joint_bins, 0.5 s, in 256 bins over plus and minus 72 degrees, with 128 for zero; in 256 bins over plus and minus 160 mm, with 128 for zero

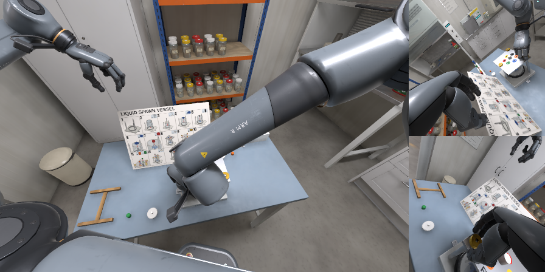R joints 121 28 -103 125 -127 43 -83, 315 128 201, 4 3 -100, 64 77 5, 35, tips 16 21 123, 26 72 125, 6 72 125, -13 40 67. L joints 61 95 -56 70 -44 88 103, 523 420 412, 0 0 -100, -34 94 0, 40, tips 16 -18 123, 26 -75 125, 6 -75 125, -13 -40 67. Torso joints 717. Base. Head 10 48. Camera 128 13 670, 66 12 -74, 18 -98 0

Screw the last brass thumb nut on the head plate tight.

128 129 128 128 127 127 128 92 128 128 128 128 128 128 128 128 128 128 128 128 128 128 128 128 128 128 128 107 128 128 128 128 128 128 128 128 128 128 128 128 128 128 128 128 128 128
